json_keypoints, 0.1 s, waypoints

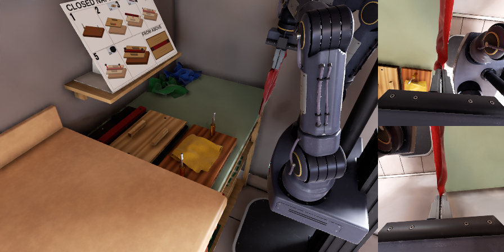R 254 -350 299, 6 -7 -100, 100 0 6, 2. L 259 -119 300, 6 0 -100, -100 0 -6, 2. Base. Camera 161 797 680, 35 -71 -61, -89 -45 1
{"right": {"points": [246.8, -341.3, 418.4, 243.1, -350.3, 298.2, 265.2, -350.3, 299.6]}, "left": {"points": [251.6, -119.5, 419.8, 247.6, -119.0, 299.4, 269.6, -119.1, 300.7]}, "base": [0.0, 0.0, 0.000]}

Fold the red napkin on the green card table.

{"right": {"points": [245.5, -342.0, 355.9, 233.2, -352.9, 236.4, 257.9, -353.0, 236.5]}, "left": {"points": [250.7, -118.0, 356.0, 240.9, -116.3, 236.0, 260.9, -116.2, 236.1]}, "base": [0.0, 0.1, 0.000]}
